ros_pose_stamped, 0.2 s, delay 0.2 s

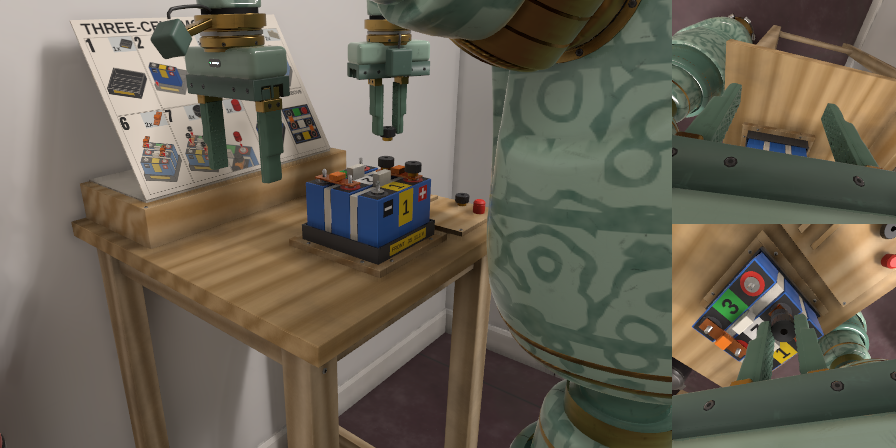R 387 -47 172, 1 -1 -100, -48 -88 0, 22. L 355 255 183, -1 0 -100, 100 0 -1, 80. Base. Camera -107 615 336, 63 -69 -36, -74 -67 -2
right_pose: {position: {x: 0.3871, y: -0.0475, z: 0.1719}, orientation: {x: 0.968, y: -0.249, z: 0.004, w: 0.003}}
right_gripper: {position: 0.0216}
left_pose: {position: {x: 0.3546, y: 0.2549, z: 0.1835}, orientation: {x: -0.709, y: -0.706, z: 0.002, w: 0.004}}
left_gripper: {position: 0.0798}
base: {forward: 0.0000, left: 0.0000, turn_left: 0.000}

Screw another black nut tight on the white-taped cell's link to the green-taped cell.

right_pose: {position: {x: 0.3822, y: 0.0363, z: 0.1670}, orientation: {x: 0.998, y: 0.066, z: 0.004, w: 0.004}}
right_gripper: {position: 0.0000}
left_pose: {position: {x: 0.3546, y: 0.2550, z: 0.1835}, orientation: {x: -0.709, y: -0.706, z: 0.003, w: 0.003}}
